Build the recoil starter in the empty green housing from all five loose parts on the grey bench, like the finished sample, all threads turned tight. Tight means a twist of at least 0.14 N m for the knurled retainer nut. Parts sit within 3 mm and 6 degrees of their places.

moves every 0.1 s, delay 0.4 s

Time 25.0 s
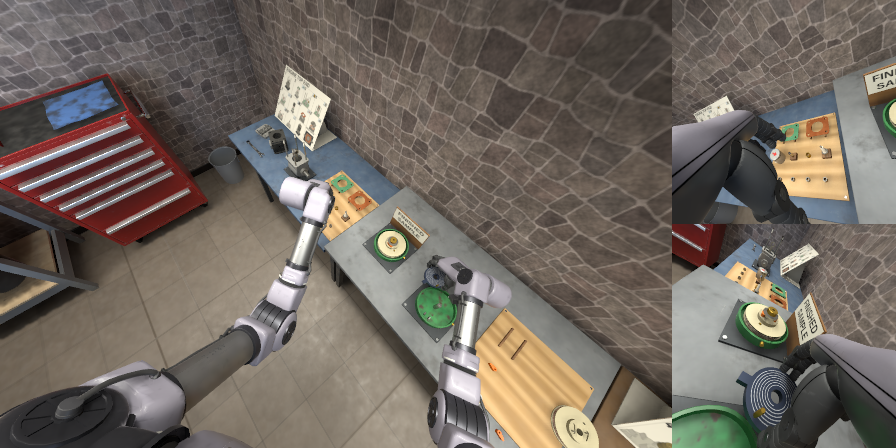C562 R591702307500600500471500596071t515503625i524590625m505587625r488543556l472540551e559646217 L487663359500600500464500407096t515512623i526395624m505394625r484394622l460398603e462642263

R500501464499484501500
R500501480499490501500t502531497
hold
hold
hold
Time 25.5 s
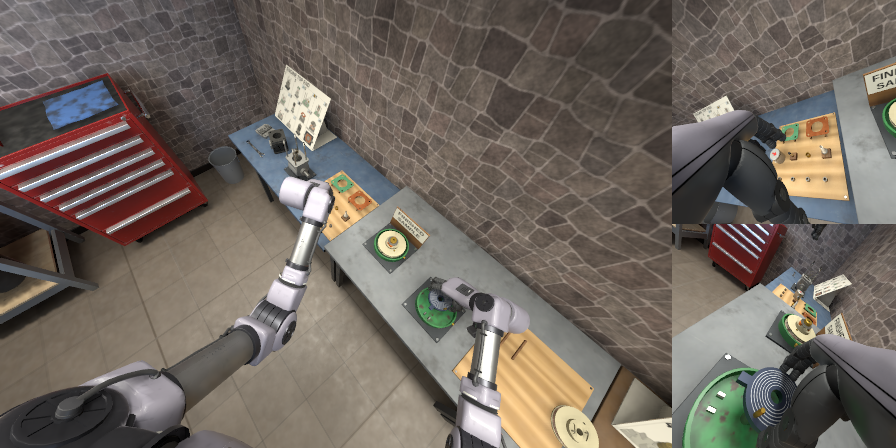C562 R591702286501600501442500582071t515503625i524590625m505587625r488543556l472540551e565649201 L487663358500600500464500407096t515512623i526395624m505394625r484394622l460398603e461642263

R502502501500503501500
R503506502500506501500
R503511502500506501500
R501516501
R500519500500501500500
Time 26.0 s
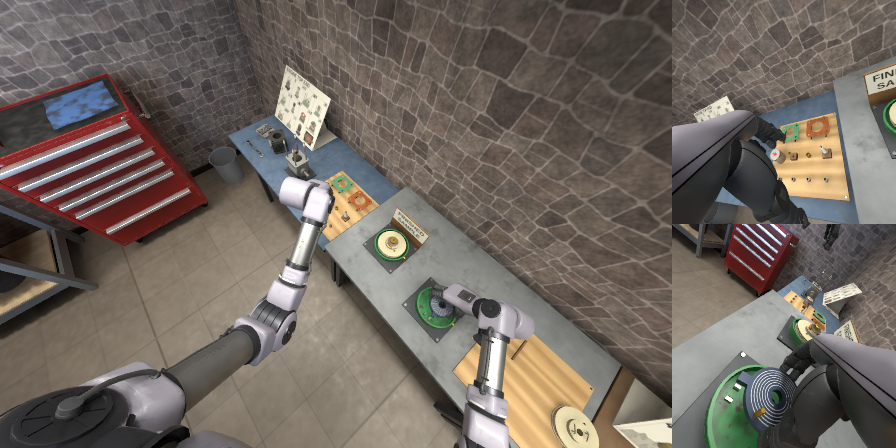C562 R591703283500600500438500578071t515503625i524590625m505587625r488543556l472540551e567649197 L487663359500600500464500407096t515512623i526395624m505394625r484394622l460398603e462642263

R500519500
R500516500
R500513500
R500511500
R500510500t501531497
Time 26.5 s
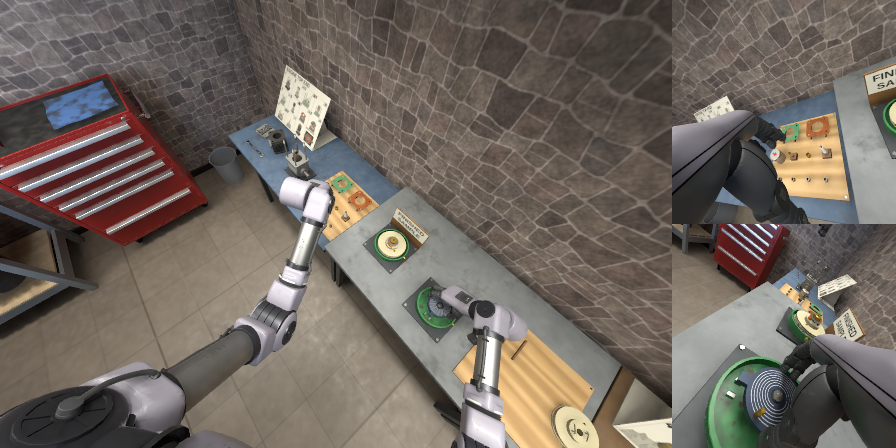C562 R592710284499600500443499582071t515503624i524589625m505587625r488543556l472540551e566649198 L487663359500600500464500407096t515512623i526395624m505394625r484394622l460398603e462642263

R500506500
R500502500
hold
hold
hold
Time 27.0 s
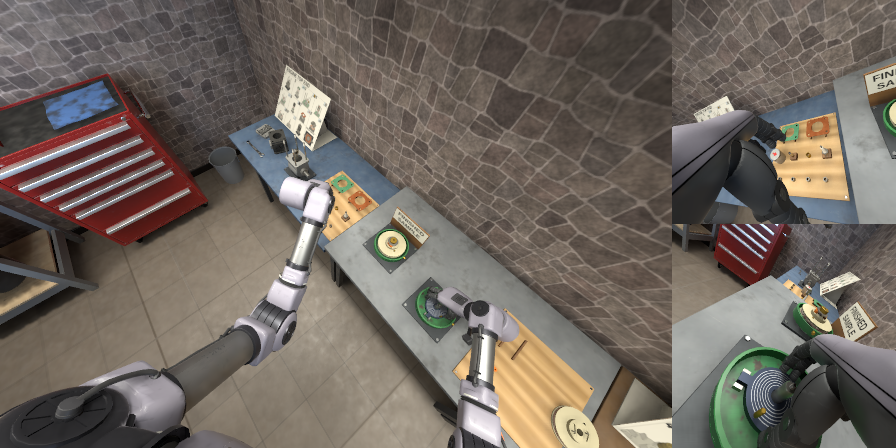C562 R592717284499600500443499582071t515503624i524589625m505587625r488543556l472540551e566649200 L487663359500600500464500407096t515512623i526395624m505394625r484394622l460398603e462642263

hold
R501500500
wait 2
R501499499
hold
R501500499t502524499i499487500m500489499
R501500500500500500500t500508501i500495501m500496500
Rt500499500i500500501m500500499
R500500500i500501500m500501500
Rt500499500
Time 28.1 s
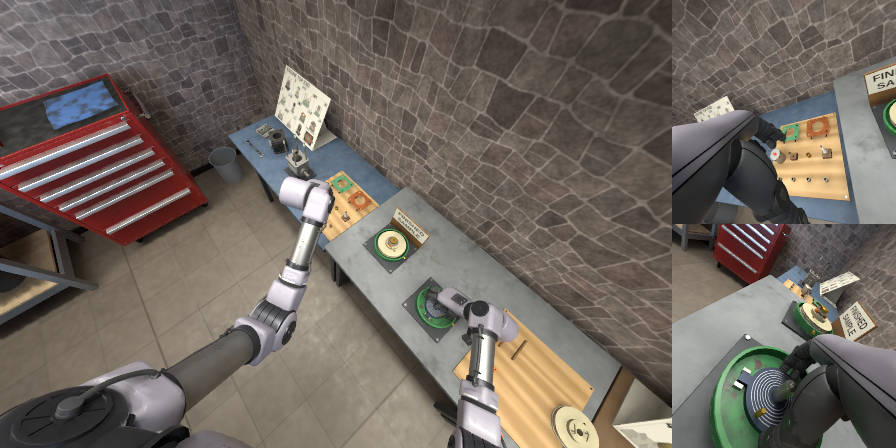C562 R592717284499600500443499582071t515503624i524590625m505588625r488543556l472540551e566649200 L487663359500600500464500407096t515512623i526395624m505394625r484394622l460398603e462642263

hold
Rt500497500i500502500m500502500
Rt500494500i501507500m500509500r500499503l500499502
Rm500510500r500499505l500499504
Rt500498500i500504500m500506500r500499505l500499505
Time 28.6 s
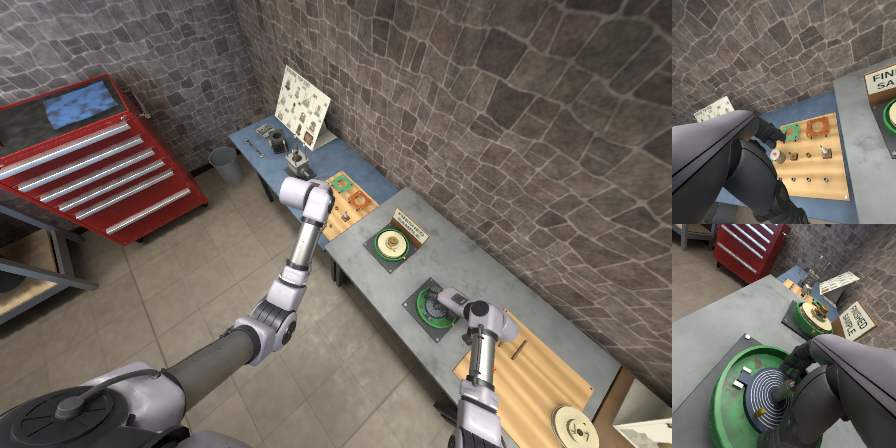C562 R592717284499600500443499582075t515501624i525592625m505590625r488543556l472540551e566649200 L487663359500600500464500407096t515512623i526395624m505394625r484394622l460398603e462642263

R500498500m500501500r500499505l500499505
R500486500500501500500i500499500r500499505l500499504
R502472498500503500500r500499504l500499503
R511465489500506500500l500499502
R522468477500510500500
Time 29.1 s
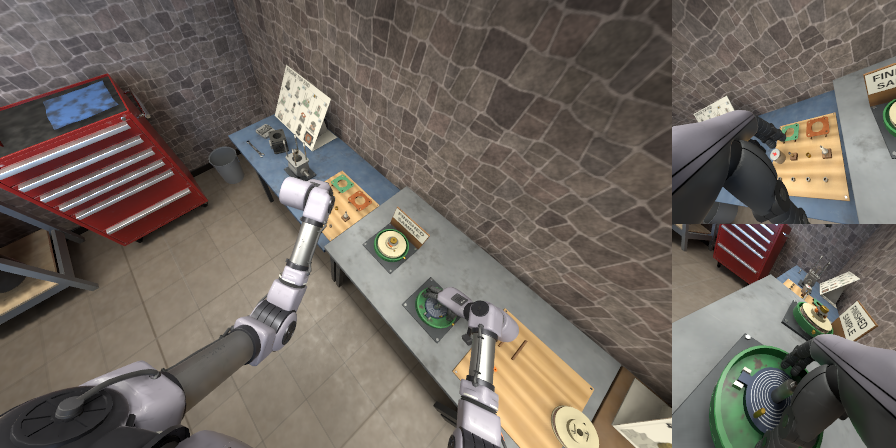C562 R592717284499600500443499582089t515495624i525599625m505599625r488542561l473539555e566649200 L487663359500600500464500407096t515512623i526395624m505394625r484394622l460398603e462642263

R535479463500513500500
R545491454500515500500
R551498448499516500500
R551498448500516500500r500500501
R551498448500517500500
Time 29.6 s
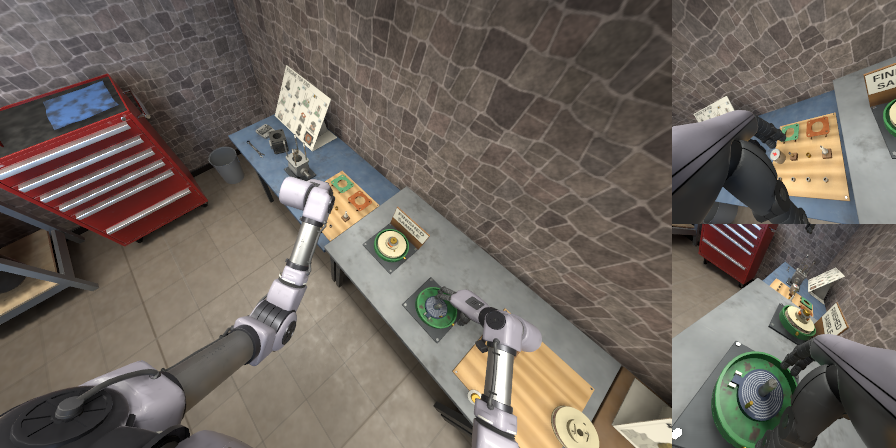C562 R598703278499600501452499588088t515496625i525598625m505599625r489540565l473537559e570649191 L487663359500600500464500407096t515512623i526395624m505394625r484394622l460398603e462642263

R551498447500517500500
R550498448500517500500
R550498448500516500500
R551498449500516500500
R551497448500516500500
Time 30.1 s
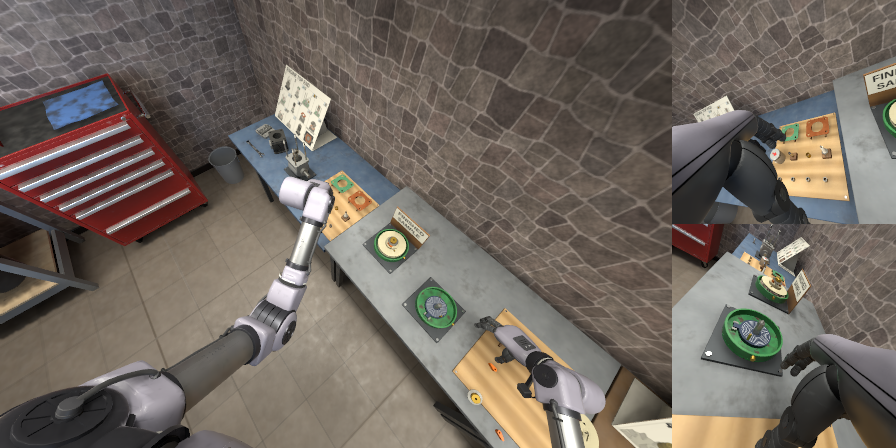C562 R623701251500600500479500598088t515496625i525598625m505598625r489540566l473537559e590634163 L487663358500600500464500407096t515512623i526395624m505394625r484394622l460398603e461642263

R550498449500516499500
R551498448500516499500
R549498450500516500500
R547497452499516500500
R538498460499513500500
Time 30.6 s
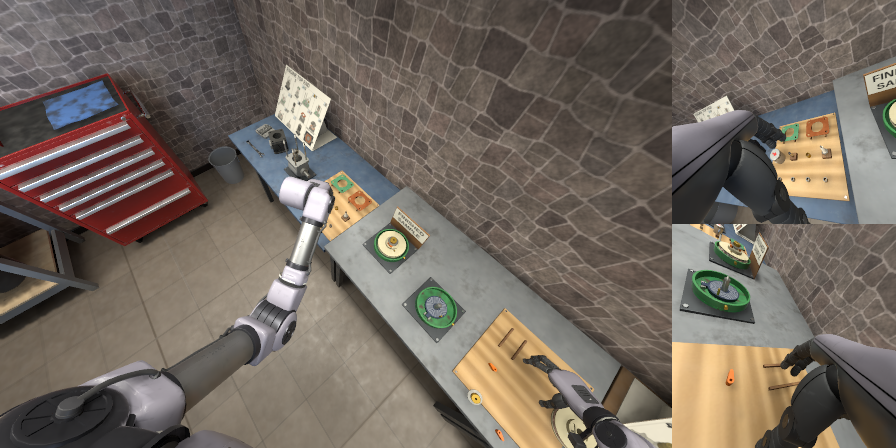C562 R649700225499600500508500600088t515496625i525598625m505598625r489540566l473537559e605609149 L487663359500600500464500407096t515512623i526395624m505394625r484394622l460398603e461642263

R528499470500509500500
R515500485500505500500
R505500494
hold
hold
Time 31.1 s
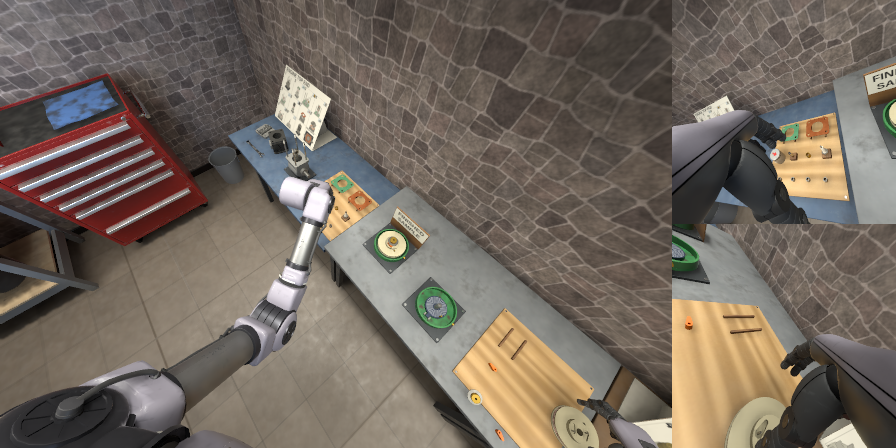C562 R672699201500600500534500594088t515496625i525598625m505598625r489540566l473537559e611598149 L487663358500600500464500407096t515512623i526395624m505394625r484394622l460398603e461642263

R503512497500505500500t500501500i500498500m500499500
R506524494500511500500t500504500i500495500m500495500
R505533493500514500500
R506532493499513499500t500504500i500496500m500495500
R504529495499509500500t501500500i500499500m500499500
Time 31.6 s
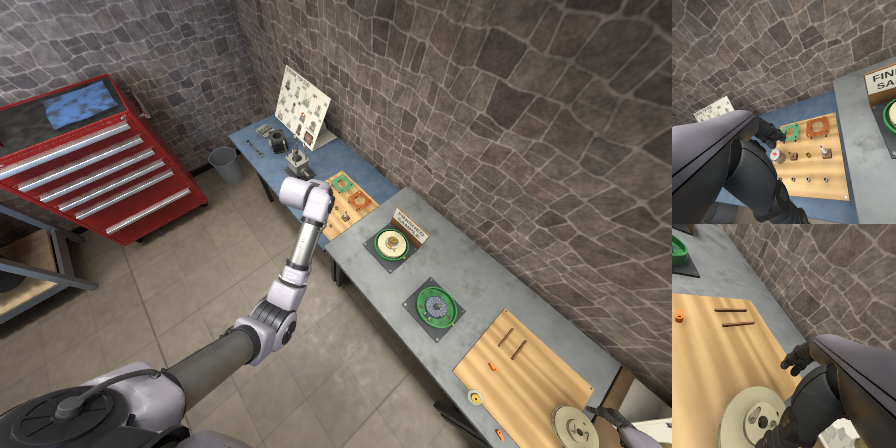C562 R675699198500600500537500593088t515496625i525598625m505598625r489540566l473537559e611598150 L487663359500600500464500407096t515512623i526395624m505394625r484394622l460398603e462642263

R502523498500505500500t500508501i500495501m500496500r500500499l500500499
R501514500t500501500i500499500m500499500r500499500l500500501
R500506500t500502500i500499500m500499500l500500501
Rt500510500i500495500m500495500r500500498l500500499
Rt501520499i499490500m500490499r500500497l500500497
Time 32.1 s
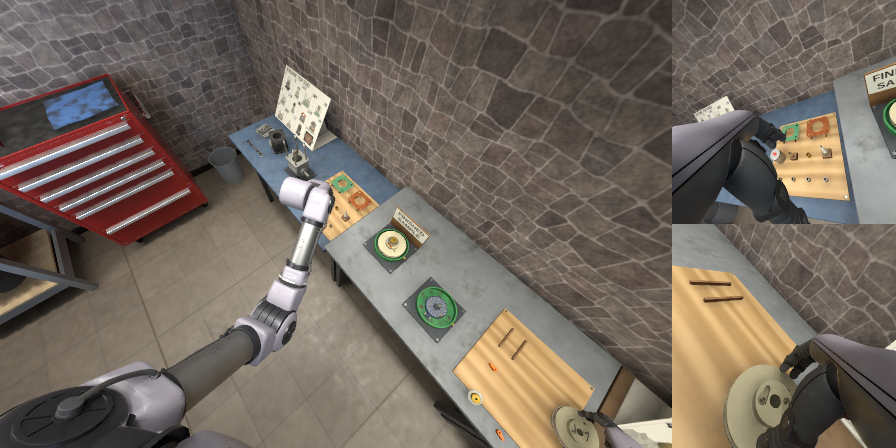C562 R677714195499600500554501584078t515500625i525592625m505593625r489540566l473537559e605615155 L487663358500600500464500407096t515512623i526395624m505394625r484394622l460398603e462642263

Rt500498499i500500499m500498500r500501500l500501500
Rt500496499i500500499m500499500r500500502l500500501
Ri500498500m500498501
Ri499494500m500495500
Ri499494500
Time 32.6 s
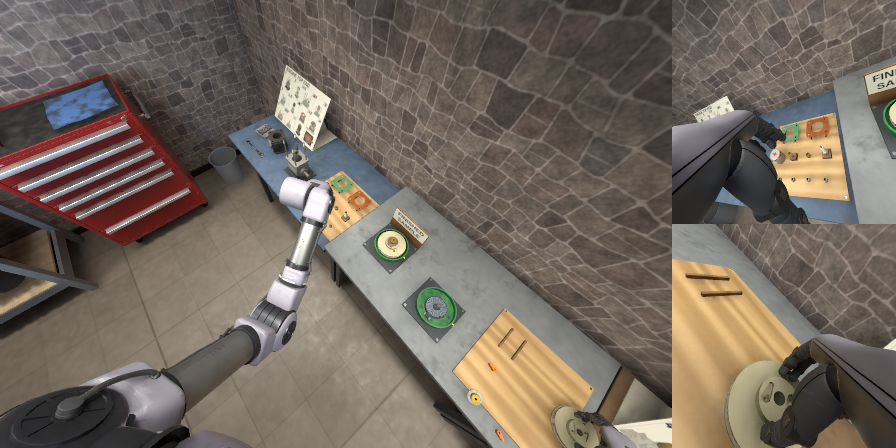C562 R677716195500600500555500583057t515512625i524584626m505585625r489540564l473537558e604618159 L487663358500600500464500407096t515512623i526395624m505394625r484394622l460398603e462642263

Ri500495500m500495500
Ri500495500m500495500
hold
Ri500495500m500496500
R499501499m500496500
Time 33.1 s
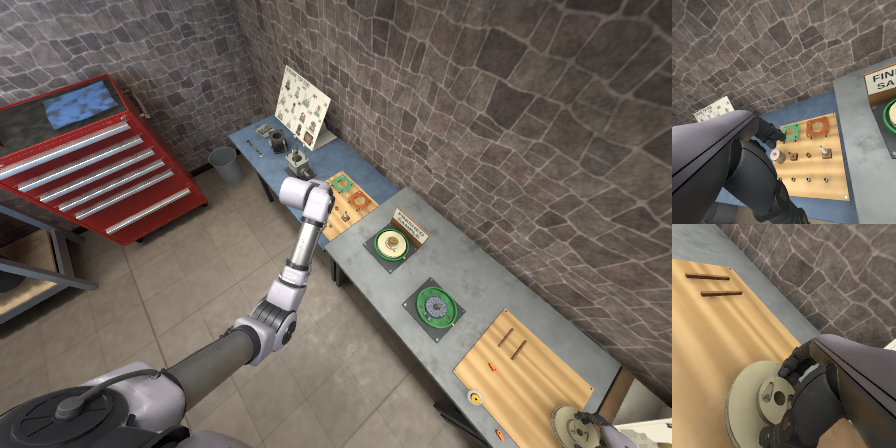C562 R677716195500600500555500583061t515506624i524582625m505581625r489540566l473537559e604618159 L487663359500600500464500407096t515512623i526395624m505394625r484394622l460398603e462642263

Ri500495500m500496500
Ri500495500m500501500
Rt500508500i500498500m500499500r500500499
Rt501518499i500494499m500494498r500500497l500500498
Rt501527497i499490498m500489497
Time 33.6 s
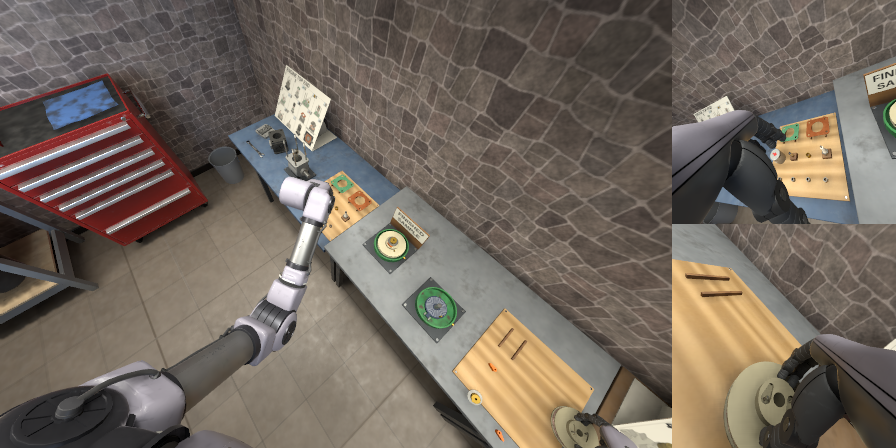C562 R677716195500600500555500583055t515506624i523577625m505576625r489540566l473537559e604618159 L487663359500600500464500407096t515512623i526395624m505394625r484394622l460398603e461642263

Rt502526497i499488498m500489497r500500497l500500497
R500499500t502527496i499485497m500487497r500500497
R500491500l500500498
R501480500r500500497l500500498
R501467500t502527495r500500497l500500498
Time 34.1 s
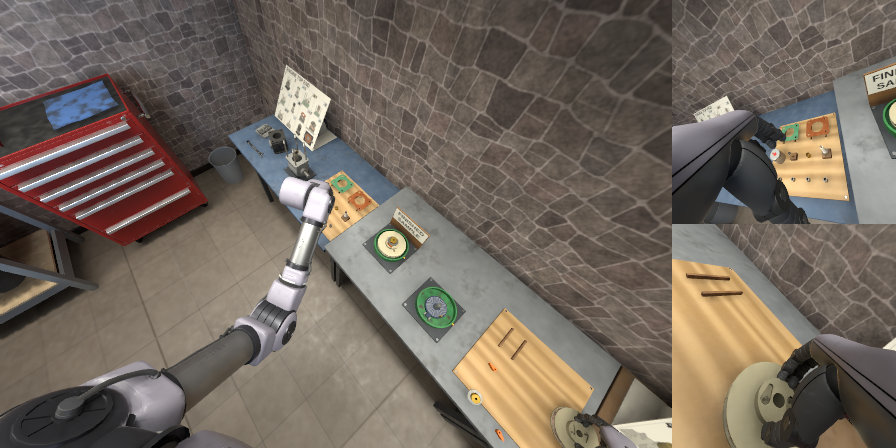C562 R677716195500600500555500583049t515511624i523575625m505574624r489540564l473538557e604618158 L487663358500600500464500407096t515512623i526395624m505394625r484394622l460398603e462642263

R500461500
R499464501r500501497l500501498
R499473501
R499486501
R500494501r500501499l500501498
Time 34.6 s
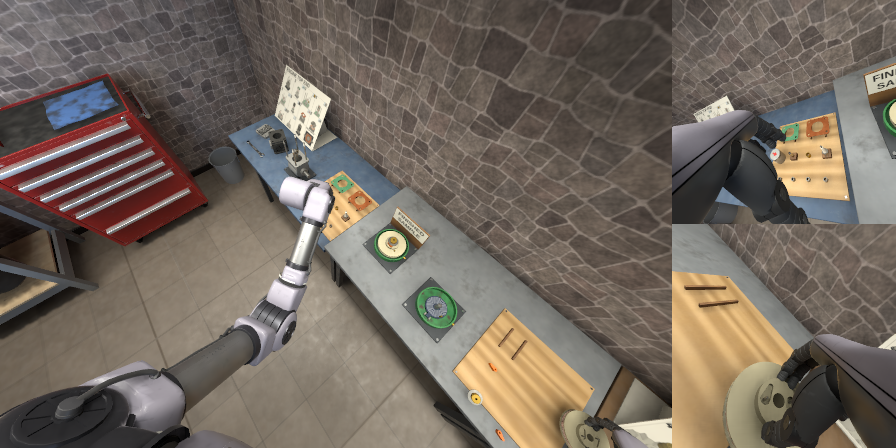C562 R677707195500600500555500583048t515511624i523574625m505573625r489540559l473537554e606610152 L487663359500600500464500407096t515512623i526395624m505394625r484394622l460398603e462642263

hold
hold
hold
B504508500
B512521499
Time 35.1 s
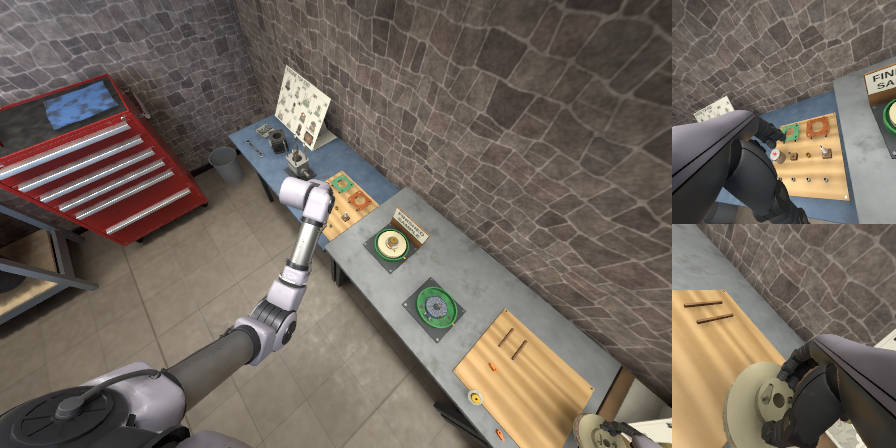C562 R677698195500600500555500583048t515511624i523574625m505573625r488542556l473539552e612594148 L487663359500600500464500407096t515512623i526395624m505394625r484394622l460398603e462642263

R498501502 B521535499
B525543499
B525544499
B520536499
B513522500
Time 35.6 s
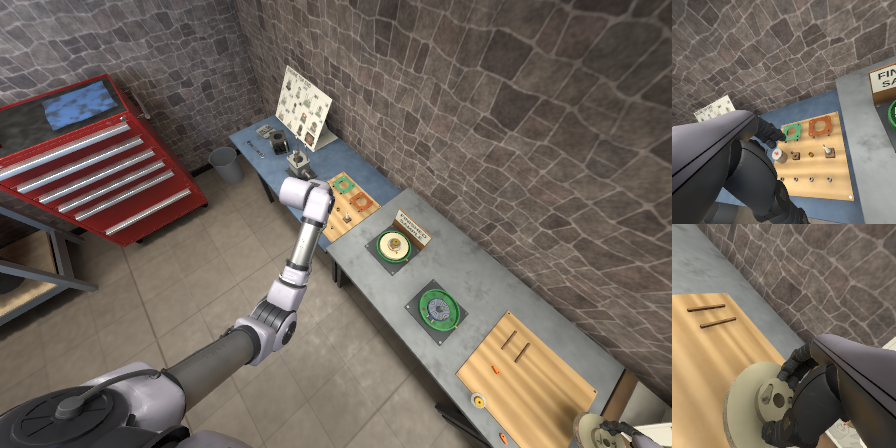C562 R683698202500600500554500584048t515511624i523574625m505573625r488542556l472539551e620594152 L490664361500600500465500406096t515512623i526395624m505394625r484394622l460398603e468642264

hold
hold
hold
hold
hold
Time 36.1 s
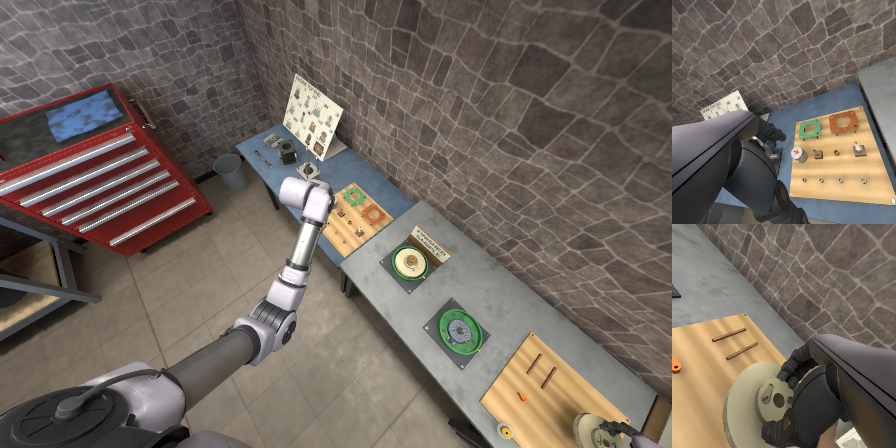C561 R679696196500600500555500583048t515511624i523574625m505573625r488542556l472539551e614592148 L489661359500600500463500407096t515512623i526395624m505394625r484394622l460398603e464640263

hold
R496500507500502500500
R491500514500504500500
R488500520500505500500
R486500523500506500500
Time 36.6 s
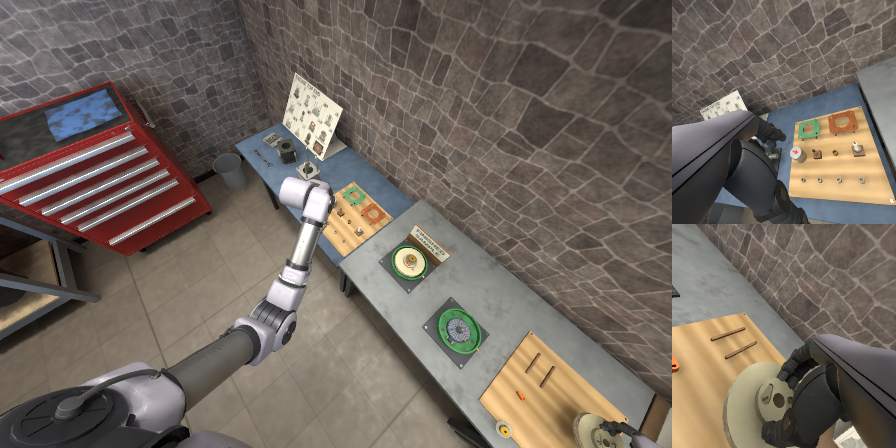C560 R678698200500600500555500584048t515511624i523574625m505573625r488542556l472539551e613594152 L487663363500600500464500407096t515512623i526395624m505394625r484394622l460398603e462642267

R485500526501507500500
R483500528501508499500
R483499529500508499500
R479500534500511500500t503527496m500487496r500501500l500501500
R470500545501517500500
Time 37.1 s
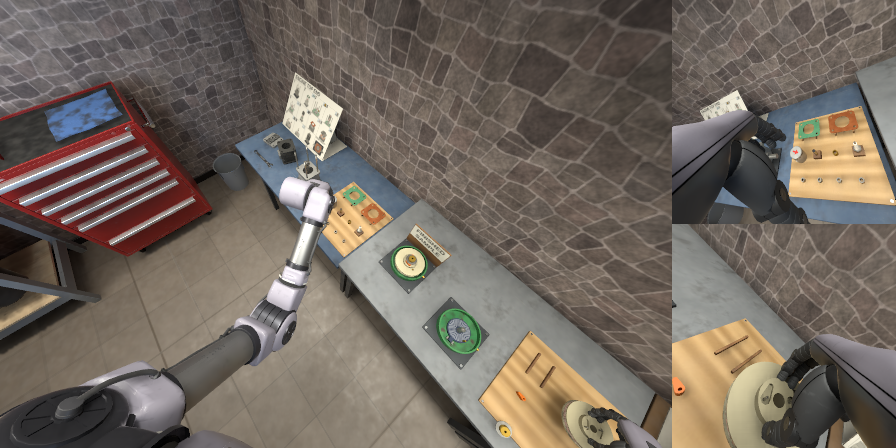C560 R673698209499600499561501579048t515511624i523574625m505573625r488542556l472539551e610598149 L487663363500600500464500407096t515512623i526395624m505394625r484394622l460398603e462642267

R460501554501524499500
R454500556500532499500
R452500550500537499500
R453499542500538500500
R454500537500539500500
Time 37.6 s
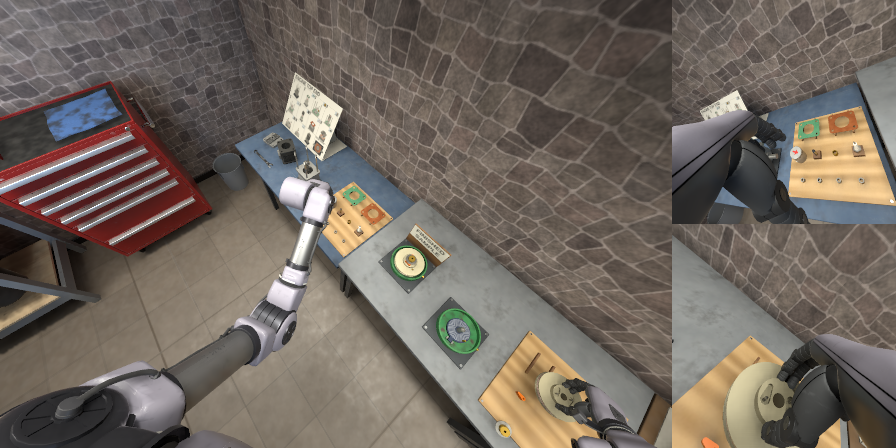C560 R660698227499600500578501563048t515511624i523574625m505573625r488543556l472540551e601613149 L487663363500600500464500407096t515512623i526395624m505394625r484394622l460398603e462642267

R456500533499539500500
R456501530499539500500
R457501528499538500500
R458502526499538501500
R459502526499538501500
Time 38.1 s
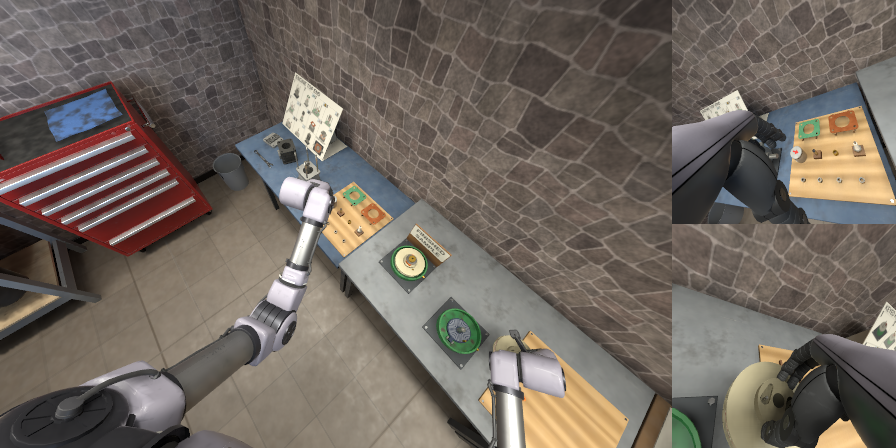C560 R637698250500600501600500501048t515511624i523574625m505573625r488543556l472540551e574646174 L487663363500600500464500407096t515512623i526395624m505394625r484394622l460398603e462642267

R463501524499535501500
R470501519499528500500
R480501512499518501500
R490501505499508501500
R498500501
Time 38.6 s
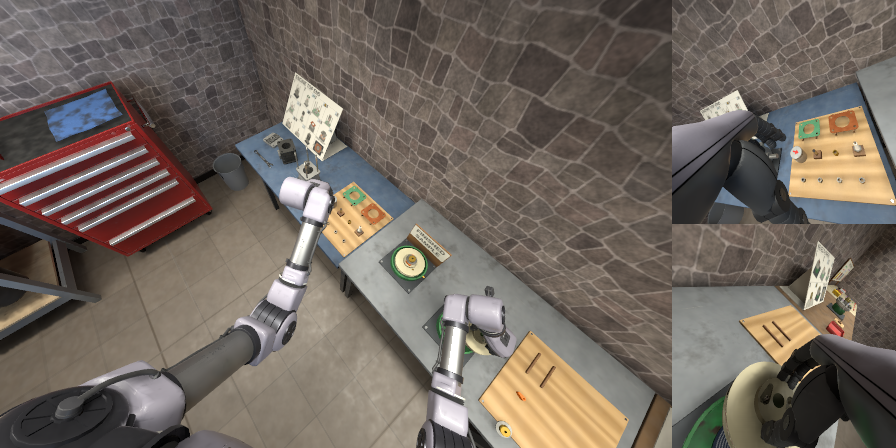C560 R615698264500600501578500438048t515511624i523574625m505573625r488543556l472540551e553652207 L487663363500600500464500407096t515512623i526395624m505394625r484394622l460398603e462642267

hold
hold
R501504497500499501500
R501509495499498501500
R500514495499498501500
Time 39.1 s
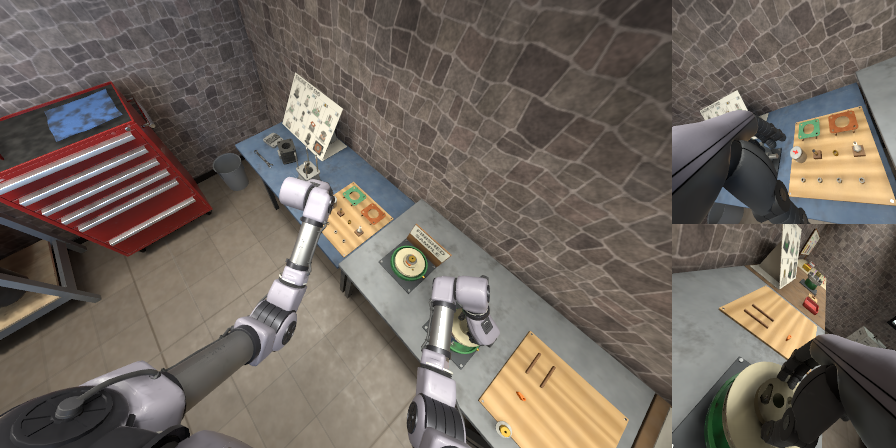C560 R608698269500600500562500422048t515511624i523574625m505573625r488543556l472540551e549649219 L487663363500600500464500407096t515512623i526395624m505394625r484394622l460398603e462642267

R500515498
R500515499500499500500
R501515500
R500513500
R500511500
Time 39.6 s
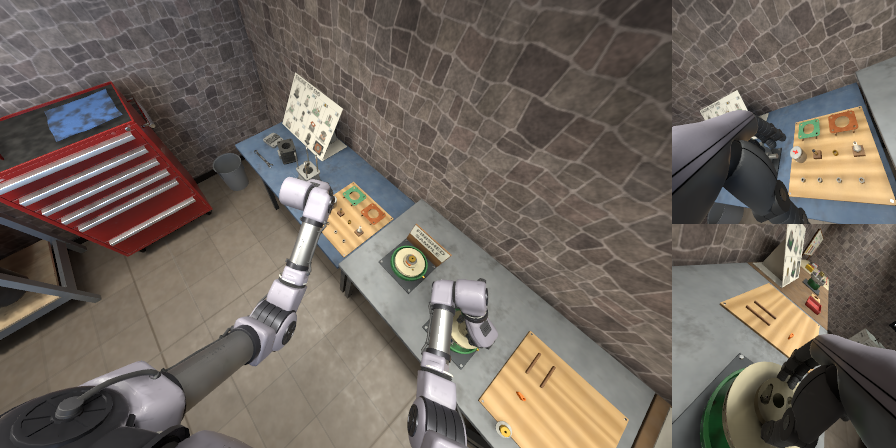C560 R608701267499600499564500423048t515511624i523574625m505573625r488543556l472540551e550649218 L487663363500600500464500407096t515512623i526395624m505394625r484394622l460398603e462642267

R500510500500500500500
R500509500
R500505500
hold
hold
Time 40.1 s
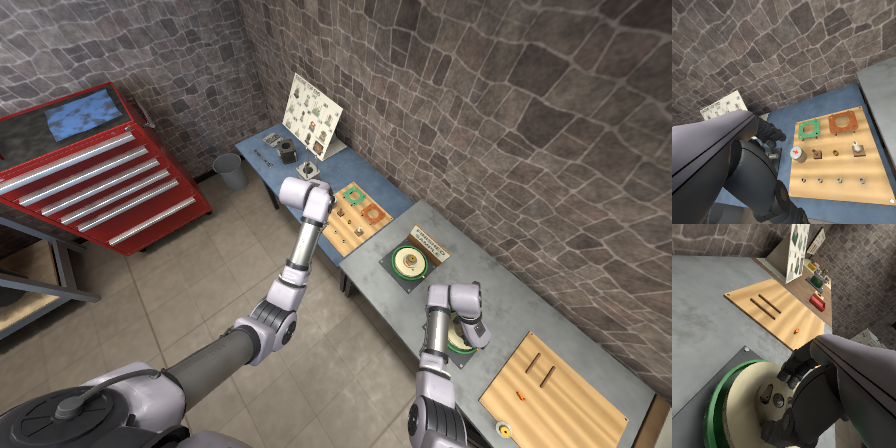C560 R608709267499600499565500424048t515511624i523574625m505573625r488543556l472540551e550649218 L487663363500600500464500407096t515512623i526395624m505394625r484394622l460398603e462642267

hold
R500501500t501521497i499490498m500490497
Rt500507500i500497500m500497499
Rt500499500i500501500m500501500
hold
Ri500501500m500501500
Rt500499500i500501500
Rt500497500i500503500m500503500
Rt500494500i501509500m500509500r500499503l500499502
Ri501512500m500513500r500498506l501498505
Ri501512500r500497507l501498506
R500499499t500501500i501508500m500508500r500498506l500499505
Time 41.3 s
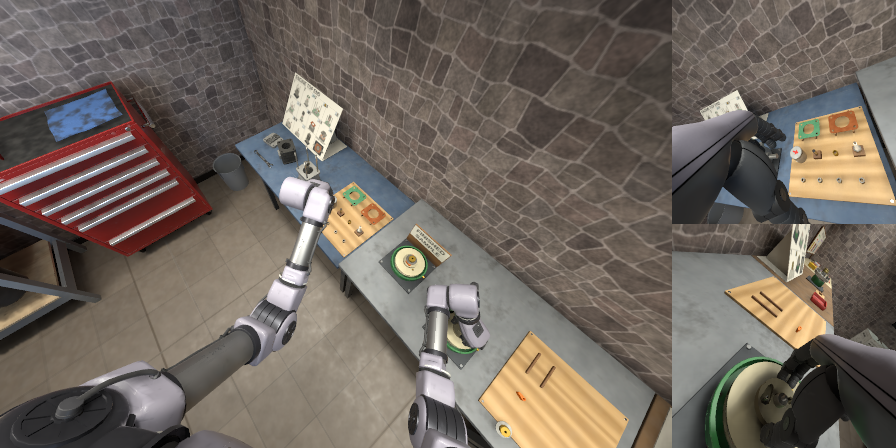C560 R608711267499600499565500424053t515508624i523576625m505575625r488543556l472540551e550649219 L487663363500600500464500407096t515512623i526395624m505394625r484394622l460398603e462642267

R500492500i500502500m500503500r500499505l500500504
R500484500t500502500i500499500m500499500r500500503
R500480500t500510500i499493500m500494499r500501500l500500501
R500481500t500502500i500498500m500499500r500501500l500500501
R500488500t500504500i500497500m500498500
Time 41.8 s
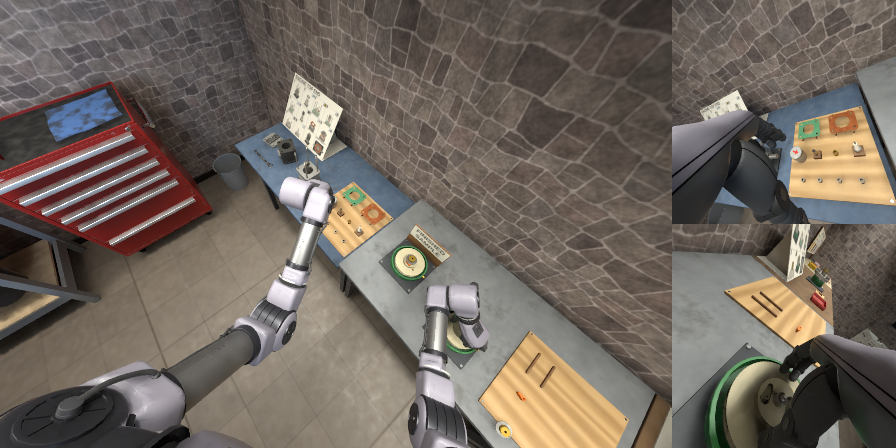C560 R608711267499600499565500424071t515503624i524590625m505589625r489540564l473538557e550649219 L487663363500600500464500407096t515512623i526395624m505394625r484394622l460398603e462642267

Rt500498500i500500501m500501501r500500501
Ri500499500
R500500500
hold
Rt500497500i500504500m500495498
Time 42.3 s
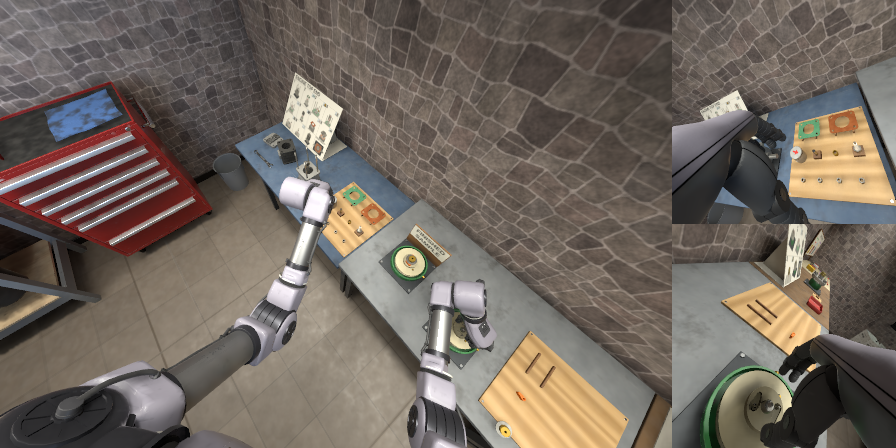C560 R608703267499600499565500424062t515509624i524586625m505586625r489541566l473538560e549650218 L487663363500600500464500407096t515512623i526395624m505394625r484394622l460398603e462642267

Rt500492500i501510501m500478490
Rt500485500i501512501m500464472
Rt500485499i501515499m500465460
Rt500488498m500480461
Rm500493477
hold
Rm500499497
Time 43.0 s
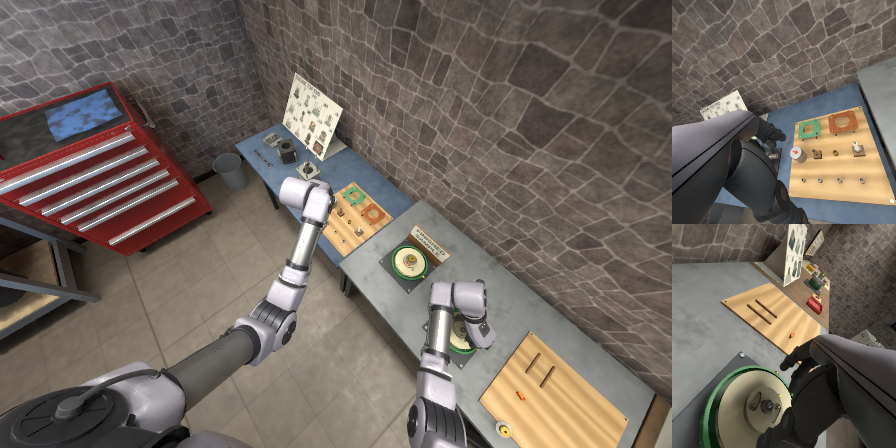C560 R608703267499600499565500424065t515496625i525597626m505556607r489540566l473538560e549650218 L487663363500600500464500407096t515512623i526395624m505394625r484394622l460398603e462642267

R501500498t501506501i500498500m500500498
R508500490500502500500t500510501i499495501
R517500479500505500500t500513501i499493501
R529500465500508500500t500511498i499491500
R537500454500510500500t500511493i499490500
R541499449501510499500t500511488i499490495
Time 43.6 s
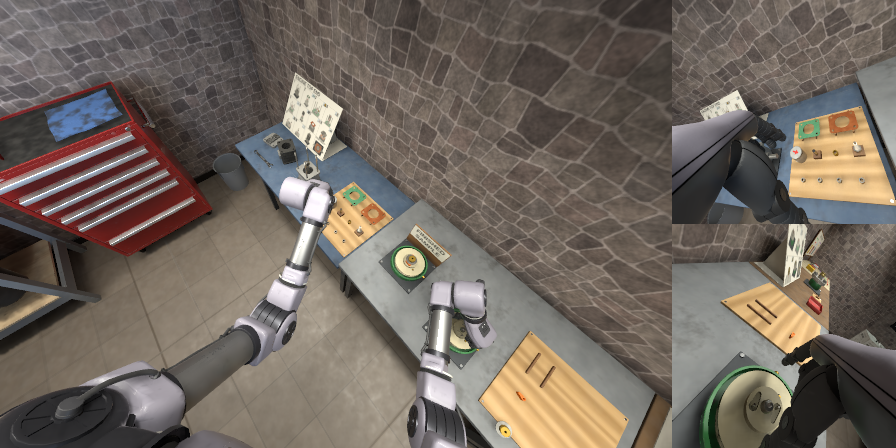C560 R608703267499600499565500424069t515489623i526604625m505543575r489540566l473538560e550650217 L487663363500600500464500407096t515512623i526395624m505394625r484394622l460398603e462642267

R542499448501511499500t500511486i499490491
R542500447500511500500t500510490i499490487
R542501448500511500500t500510495i499490488
R540508451500511500500t500503499i499490493
R535517456500510500500t500504500i499496497
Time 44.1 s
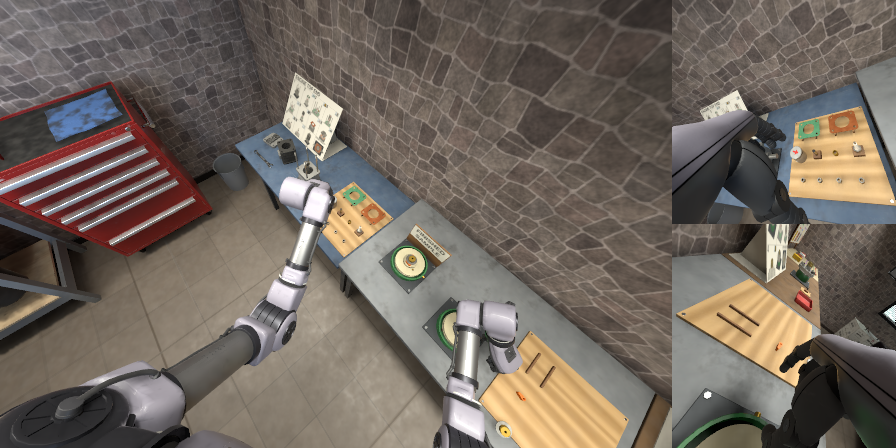C560 R623703249499600500554500416042t515509618i524589625m505544574r489540566l473538560e562651204 L487663363500600500464500407096t515512623i526395624m505394625r484394622l460398603e462642267

R521524474501507500500i499497499
R508528489500504500500t501500500
R500519500t501503499i500495499m500500499r500500499l500500499
R499508502500500499500t500499500i500499500m500499500r500499500
Rt500501500i500499500m500499500
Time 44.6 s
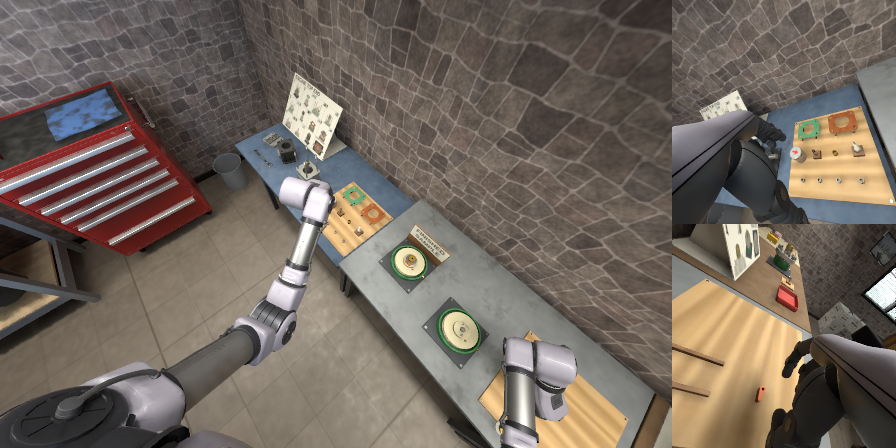C560 R644706223499600500536501407023t515520608i523573610m505544574r489540566l473538560e581644186 L487663363500600500464500407096t515512623i526395624m505394625r484394622l460398603e462642267

Rt500506499i500494498m500500498r500500498l500500499
Rt500499500i500499500m500501500r500501500l500500501
Rt500504499i500496499m500500499r500501499l500500499
R500505499t499497501i500503502m500500502r500500501l500500501
R499515499499501500500m500500501
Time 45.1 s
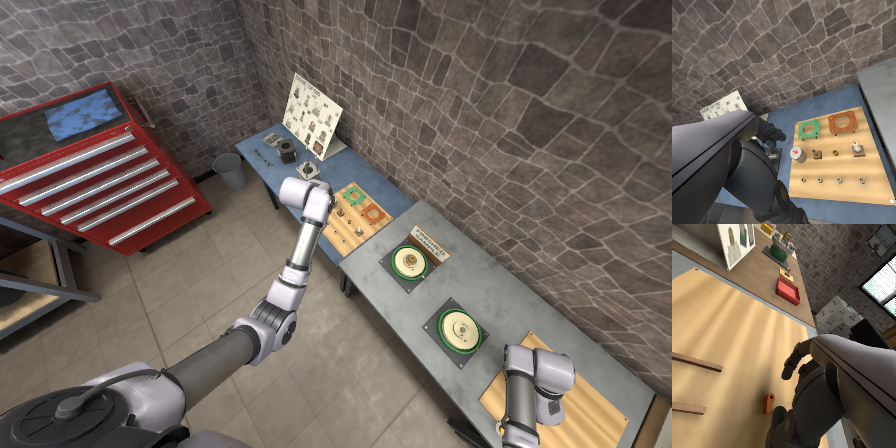C560 R646714220500600501533501406020t516522608i523571609m505543574r489540566l473538559e581644189 L487663363500600500464500407096t515512623i526395624m505394625r484394622l460398603e462642267

R499522499t500497501
R499522500t500499500i500501500
R500516500
R500508500
hold
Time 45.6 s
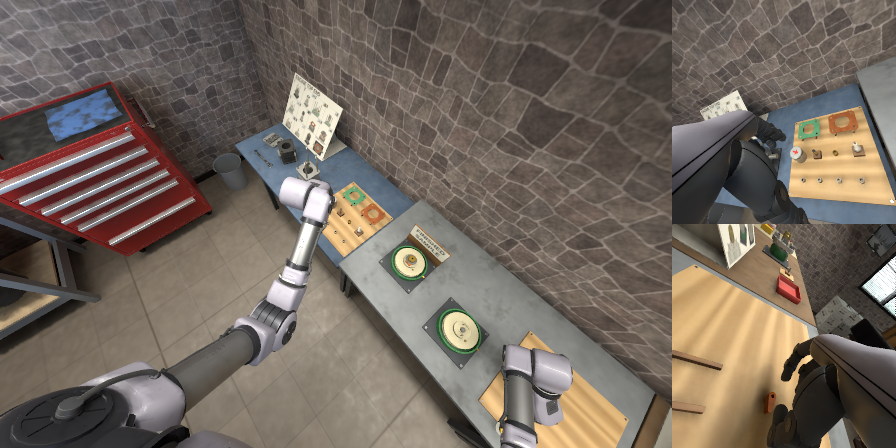C560 R646716220500600501533501406016t515525608i523568609m505543574r489540565l473538559e580645190 L487663363500600500464500407096t515512623i526395624m505394625r484394622l460398603e462642267

hold
hold
Rt500504500i500497500
Rt500505500i499495500
hold
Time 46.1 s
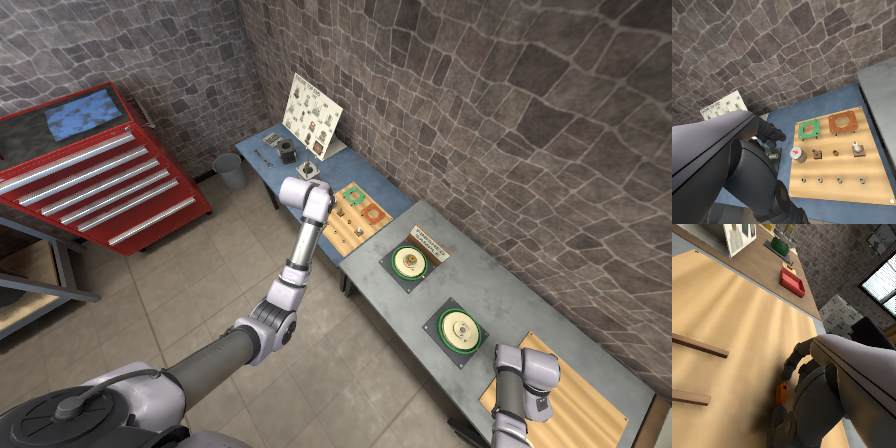C560 R646724220500600500532500405019t515523608i523570610m505544574r489540566l473538560e579645195 L487663363500600500464500407096t515512623i526395624m505394625r484394622l460398603e462642267

Ri499495500
Ri500495500
Rt500497500i500499500
Rt501500499i500498499m500500499r500500499l500500499
Rt501502498i500498498m500500497r500500497l500500497
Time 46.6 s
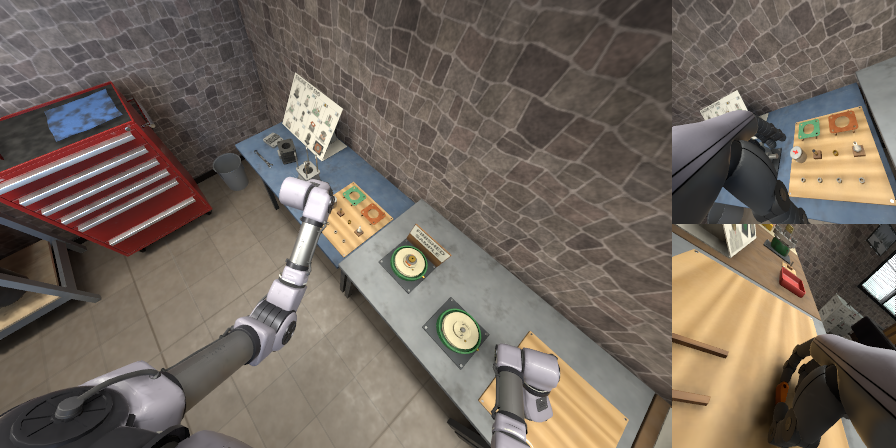C560 R646724220500600500532500405012t515527608i523566610m505544574r489540566l473538560e579645195 L487663363500600500464500407096t515512623i526395624m505394625r484394622l460398603e462642267

R500492500t501504499i500495498
R500478500t500504499m500500497r500500497
R497464503500499500500m500500497r500500497l500500498
R492454510500498500500t500504499m500500497l500500498
R480461523500497501500m500500497r500500497l500500498
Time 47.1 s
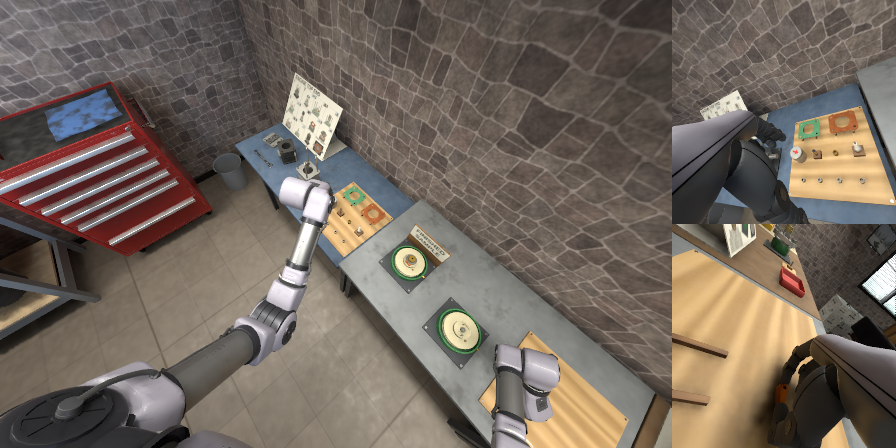C560 R646723220500600500532500405012t516527608i522563609m505544572r489540564l473538558e579645195 L487663363500600500464500407096t515512623i526395624m505394625r484394622l460398603e462642267

R466476538500496501500m500500497r500501497l500500498
R454492549500495501500
R450499553500494500500m500500497l500501498
R449500554500494500500
R450501554500495500500
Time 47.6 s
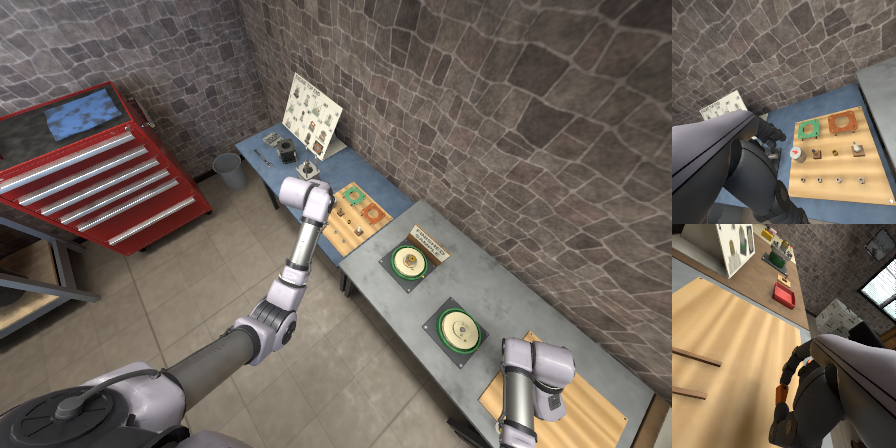C560 R640705226500600500535500406011t515527608i522562609m505544568r489540560l473538555e579645187 L488663363500600500464500407096t515512623i526395624m505394625r484394622l460398603e462642267

R454500550500495500500
R460500544501495500500
R470505532501496500500
R484514517
R494516506
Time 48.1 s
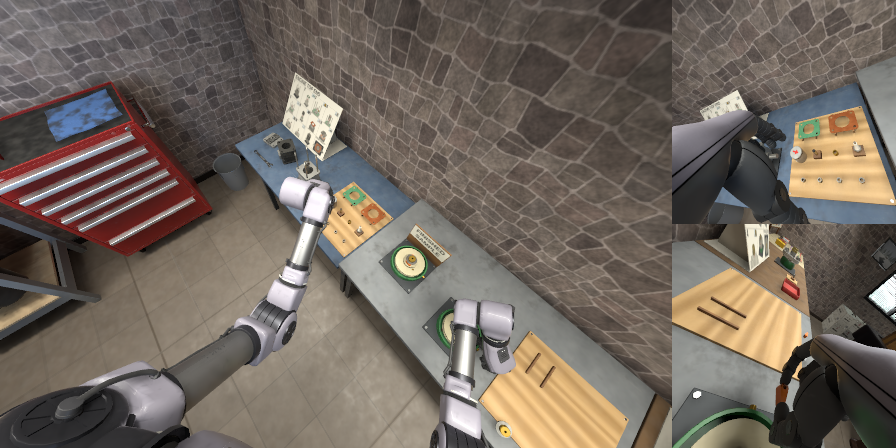C560 R615704253500600500544500410011t515527608i522562609m505544564r488541558l473539553e559651207 L487663363500600500464500407096t515512623i526395624m505394625r484394622l460398603e462642267

R498509502
hold
hold
hold
R500500499497498496500
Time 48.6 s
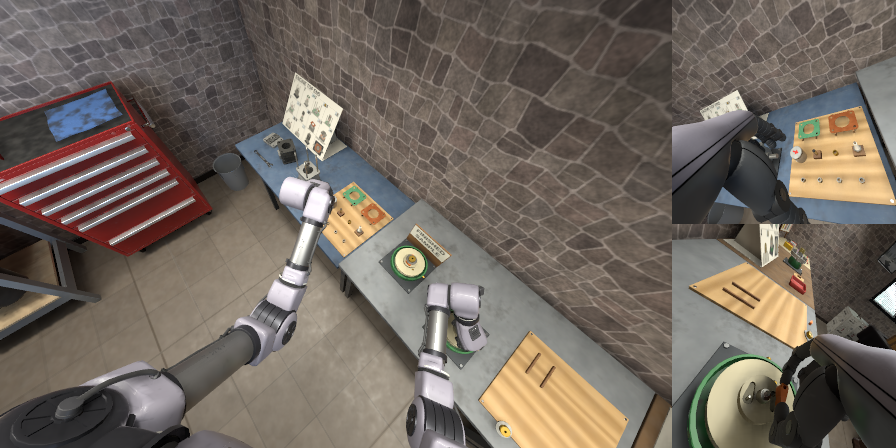C560 R604709264500600501548501412011t515527608i522562609m505544564r488541558l473539553e549650218 L487663363500600500464500407096t515512623i526395624m505394625r484394622l460398603e462642267

R500501500494496492500
R498501501493495491500
R499501501494495491500
R499500500496497494500
hold
R500500500
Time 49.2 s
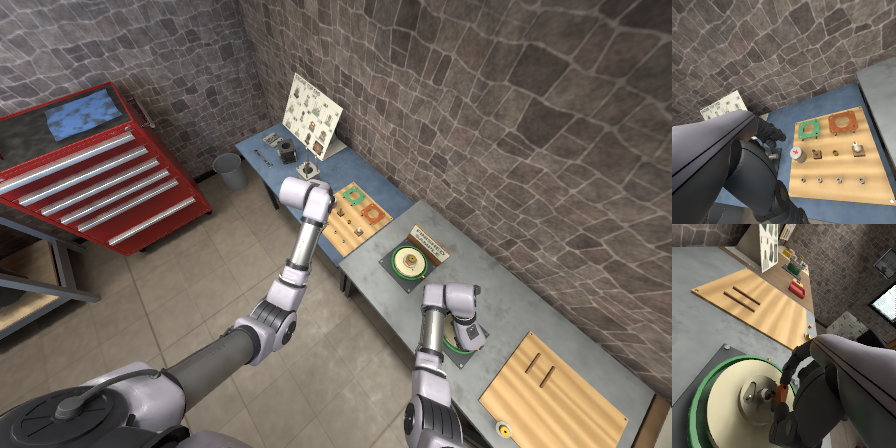C560 R604709264505600497550495414011t515527608i522562609m505544564r488541558l473539553e547649219 L487663363500600500464500407096t515512623i526395624m505394625r484394622l460398603e462642267

hold
hold
R500503500
R501505500
R501507500
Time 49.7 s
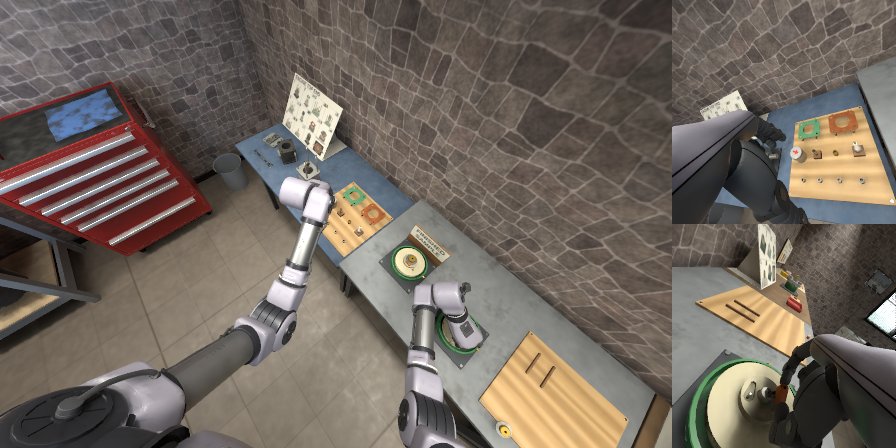C560 R604709264514599491553485417011t515527608i522562609m505544564r488541558l473539553e545649220 L487663363500600500464500407096t515512623i526395624m505394625r484394622l460398603e462642267

R500508500
hold
R499504499
hold
hold
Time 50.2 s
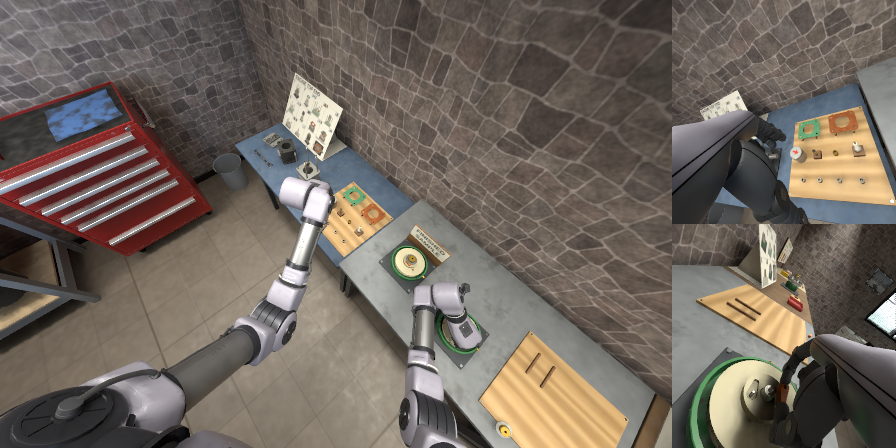C560 R605711264514599491553485417011t515527608i522562609m505544564r488541558l473539553e545649221 L487663363500600500464500407096t515512623i526395624m505394625r484394622l460398603e462642267

Rt501501500i500498499
Rt501500500i500499500
Rt500499500i500501500
hold
Rt500498500i500501499
Ri500501500
